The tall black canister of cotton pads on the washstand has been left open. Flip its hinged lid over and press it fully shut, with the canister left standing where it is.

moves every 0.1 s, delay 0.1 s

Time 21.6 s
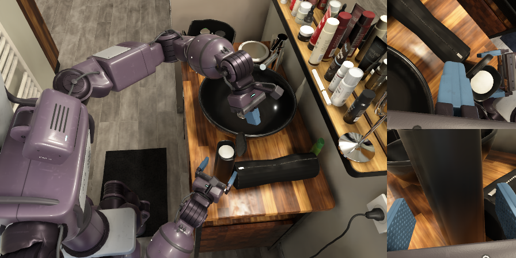C555 R525721364550503586586500450094e449753264 L546678377537584461427500431000e480673457

R506500511 L508516487
R502500504500500500495 L506516487
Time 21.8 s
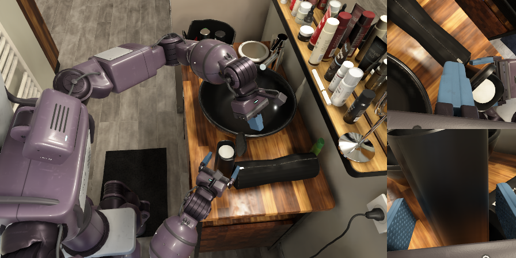C555 R527721369550503586586500450094e451752268 L548682375537584461427500432000e481674455

L504516487
L501513488
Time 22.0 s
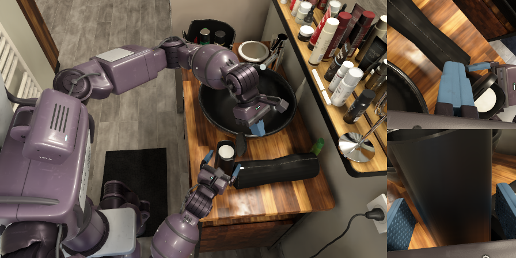C555 R528721370550503586586500450094e452752269 L549685372537584461427500431000e483676453

R500500500500500500495 L498510490
L495507491
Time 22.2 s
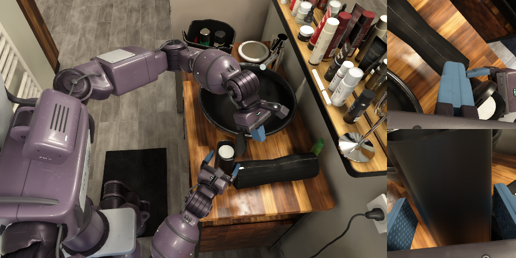C555 R528721370550503586586500450089e452752269 L550687370537584461427500431000e483678451

R500500500500500500495 L488501494
R500500500500500500495 L482497497
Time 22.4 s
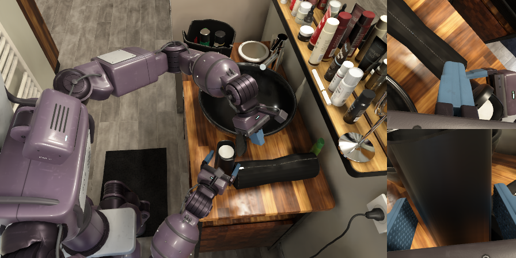C555 R528721370550503586586500450085e452752269 L549690367537584461427500432000e484679451

L478495499
L478497499
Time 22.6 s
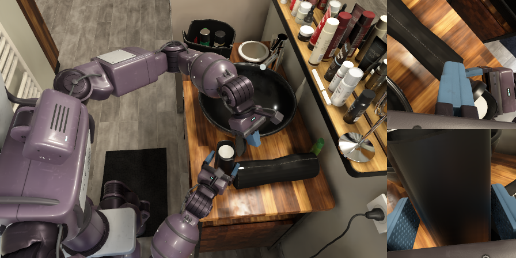C555 R528721370550503586586500450084e452752269 L545689367537584461427500432000e483679452

R500500500500500500495 L478499498
R500500500500500500495 L478501498
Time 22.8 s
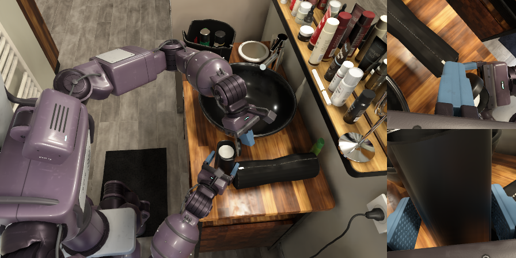C555 R528721370550503586586500450080e452752269 L541688366537584461427500432000e481678454

L478504498
R500500500500500500495 L480508498
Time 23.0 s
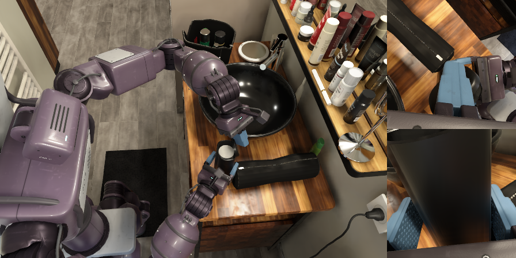C555 R528721370550503586586500450075e452752269 L536689366537584461427500431000e480679455

L484513499
R500500500500500500495 L489517499
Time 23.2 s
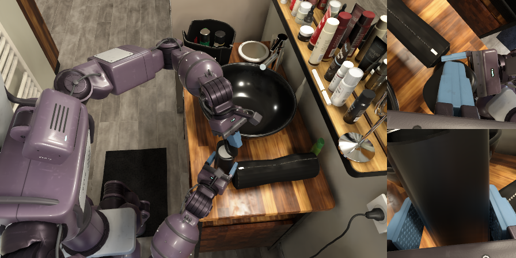C555 R528721370550503586586500450070e452752269 L532689366537584461427500432000e479680457

L495516500
R500500500500500500495 L499512500
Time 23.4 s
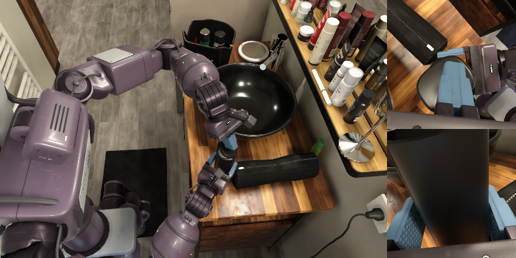C555 R528721370550503586586500450066e452752269 L528693365537584460427500432000e477681458

L500508500
L500507500
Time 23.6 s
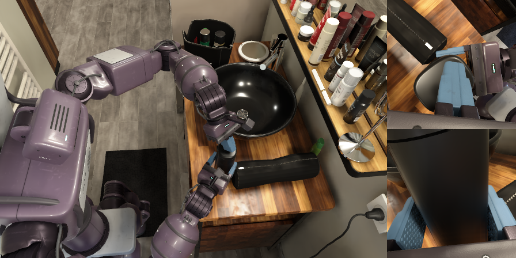C555 R528721370550503586586500450065e452752269 L528696365537584460427500432000e477683458

L501508500
R500500500500500500495
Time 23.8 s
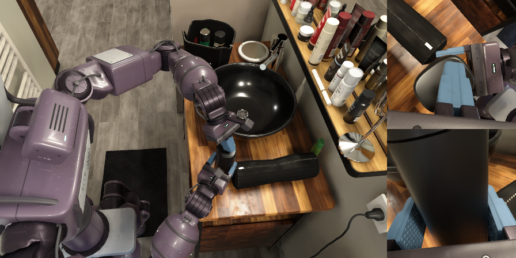C555 R528721370550503586586500450065e452752269 L528696365537584460427500432000e476683458

L501508499501500501500
R500500499500500500504
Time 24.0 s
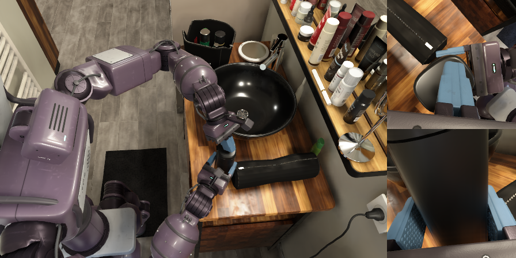C555 R528721370550504586587499450065e452752269 L528696366537584460427500432000e476683458

hold
R501500500500501501529 L502506499
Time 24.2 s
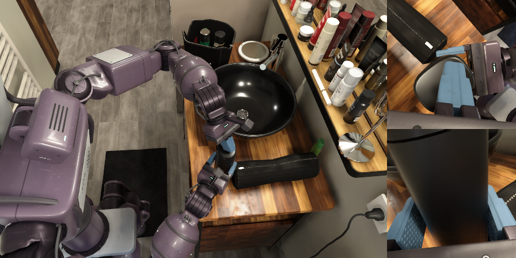C555 R528721370550503587587499450065e452752269 L528696366537584461427500432000e476683458

L502501500
L501493500500500500519
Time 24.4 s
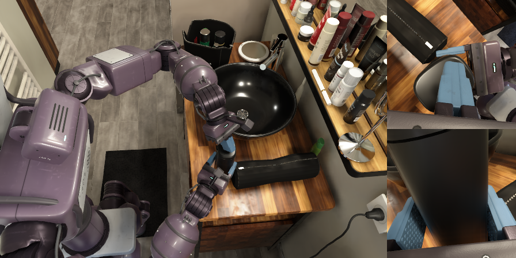C555 R528721370550504586586499450065e452752269 L528696366537584461427500432000e477683458

R500499500 L500481502
L498471505500500499540
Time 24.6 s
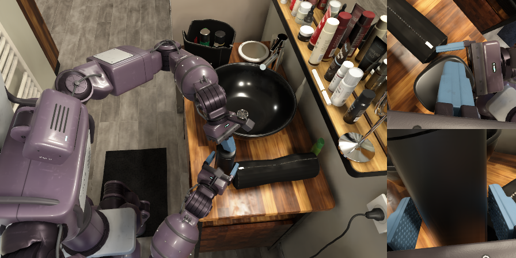C555 R528722370551504586586500449086e452753269 L528696366536585461427500432000e477682458

L497468509500500500540
R500501499 L497469513499500500540
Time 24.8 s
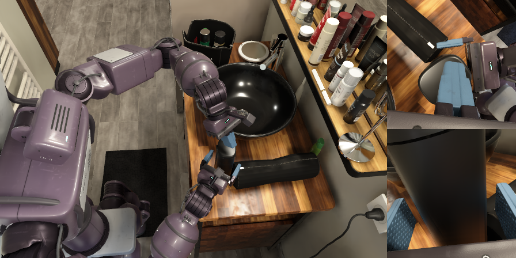C555 R528721370551504586586500449094e452753270 L528690367537584461427501432000e477679458

R498501495 L497471517500500500540
R494500490e498500486 L495471519500500500540
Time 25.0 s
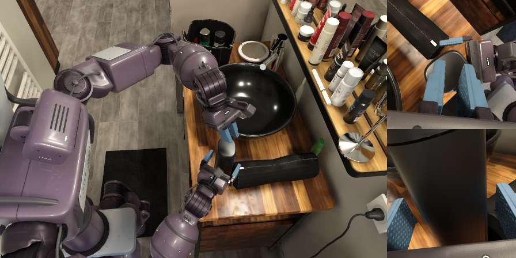C555 R528721369551504586586500449094e451752270 L527683369537584461427500432025e477675460

R488498479e493500477 L495473522500500501540
R483497469e485502470 L495477524500500501540
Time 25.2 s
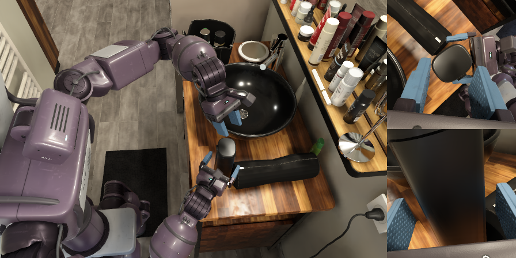C555 R527721368551504586586500449094e451753267 L526676373537584461427501432054e475672462

R479494462e480502465 L494480524
R478492460e479499463 L495484522
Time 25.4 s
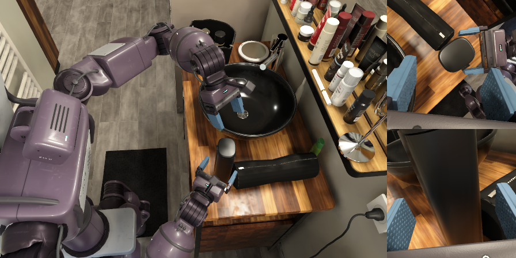C555 R524721363551504586586500449094e448753261 L526673377537584461427500432075e472669465

R481491465e482497468 L496488517
R485492475e487497476 L497492513
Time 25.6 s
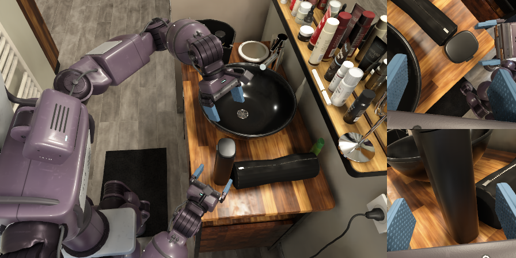C555 R518719353551504586586500449094e443753253 L524668383537584461427500431094e469666468

R492495486e494498487 L499497507
R498498495e498499495
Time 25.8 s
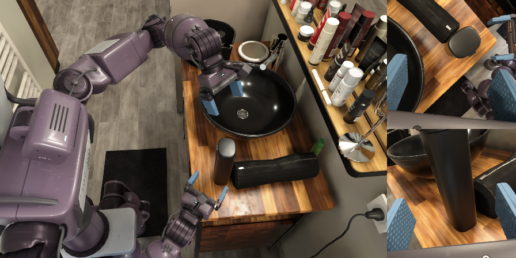C555 R514717347551504586586500449094e440752248 L523666386537584461427500431094e467665470

Re501500500
L500500500
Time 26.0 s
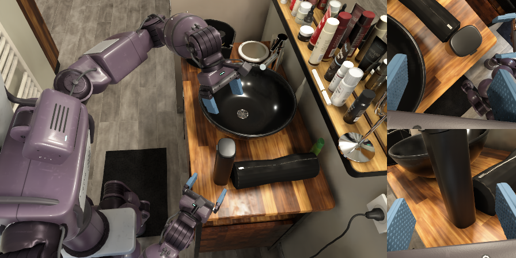C555 R514716346551504586586500449094e439752247 L523666387537585461427500431094e466665470

hold
hold
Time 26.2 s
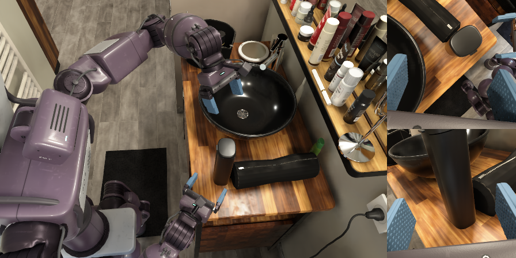C555 R514716346551504586586500449094e439752247 L523666387537585461427500431094e467665470

L500500500
hold
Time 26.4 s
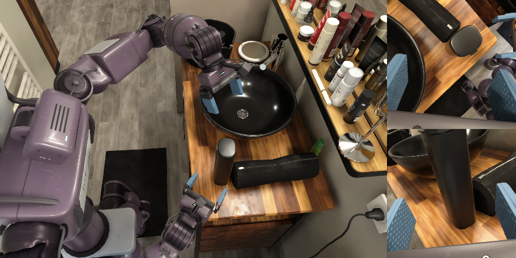C555 R514716346551504586586500449094e440752247 L523665387537585461427500431094e467665470

hold
hold
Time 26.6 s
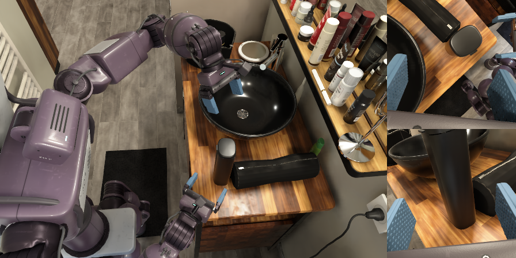C555 R514716346551504586586500449094e440752247 L523665387537585461427500431094e467665470

hold
hold
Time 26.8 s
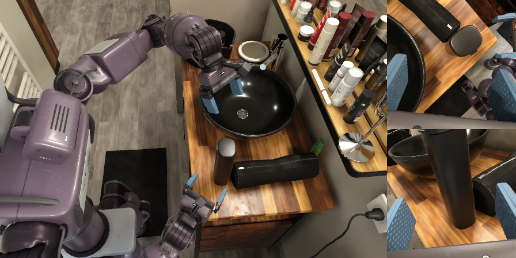C555 R514716346551504586586500449094e440752247 L523665387537585461427500431094e467665470

done
